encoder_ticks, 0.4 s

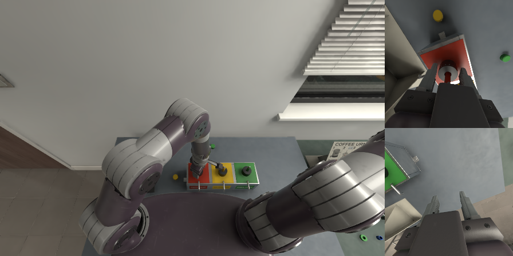R joints 65 19 47 108 2 5 -51, 178 -439 983, 1 -1 -100, -28 -96 0, 52. L joints -41 42 36 94 2 9 97, 319 -35 921, -1 0 -100, 86 -52 -1, 55. Torso joints 869. Base. Head 0 55. Camera 14 -3 1734, 57 0 -82, 0 -100 0
2786,2268,2584,3276,2074,2105,1467,52,1586,2530,2455,3113,2074,2146,3153,55,869,0,0,2048,2049,2673

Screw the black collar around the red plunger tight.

2786,2268,2584,3277,2073,2105,1468,52,1586,2538,2445,3117,2065,2148,3659,55,869,0,0,2048,2051,2674
